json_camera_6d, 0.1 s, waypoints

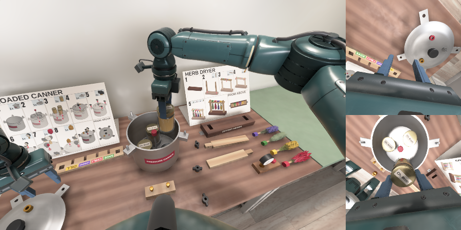R -24 -22 484, 0 75 66, 22 -64 73, 60. L -385 212 419, -1 76 65, -78 41 -48, 53. Base. Camera 573, 0 -76 -65
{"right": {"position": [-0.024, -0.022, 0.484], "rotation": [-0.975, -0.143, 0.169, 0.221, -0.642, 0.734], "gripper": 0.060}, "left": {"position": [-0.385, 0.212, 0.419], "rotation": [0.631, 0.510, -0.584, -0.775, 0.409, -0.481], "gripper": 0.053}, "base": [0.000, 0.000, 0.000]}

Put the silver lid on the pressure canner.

{"right": {"position": [-0.023, -0.021, 0.484], "rotation": [-0.979, -0.136, 0.155, 0.206, -0.644, 0.737], "gripper": 0.051}, "left": {"position": [-0.429, 0.252, 0.397], "rotation": [0.671, 0.482, -0.563, -0.741, 0.431, -0.515], "gripper": 0.053}, "base": [0.000, 0.000, 0.000]}
